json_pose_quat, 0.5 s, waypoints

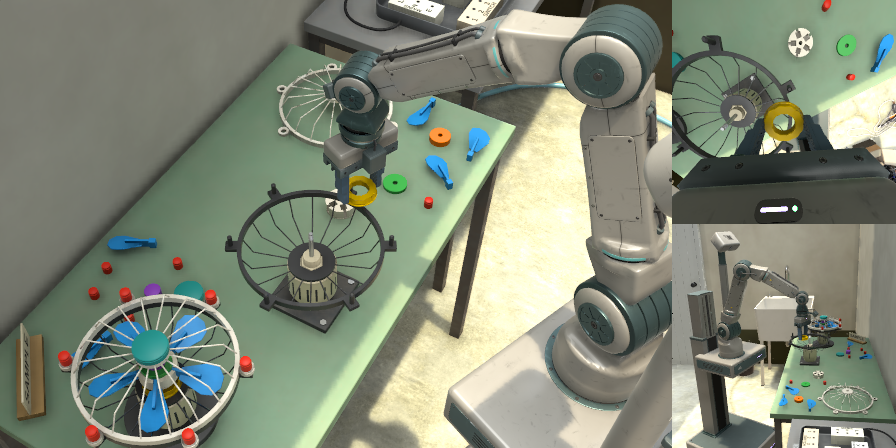R 483 147 205, 1 0 -100, -3 -100 0, 55. Base. Camera -213 714 1199, 51 -38 -77, -60 -80 0
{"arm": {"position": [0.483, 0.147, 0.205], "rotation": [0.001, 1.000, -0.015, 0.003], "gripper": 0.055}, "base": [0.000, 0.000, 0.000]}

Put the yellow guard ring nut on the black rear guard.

{"arm": {"position": [0.474, 0.241, 0.200], "rotation": [0.001, 0.988, 0.153, 0.002], "gripper": 0.049}}
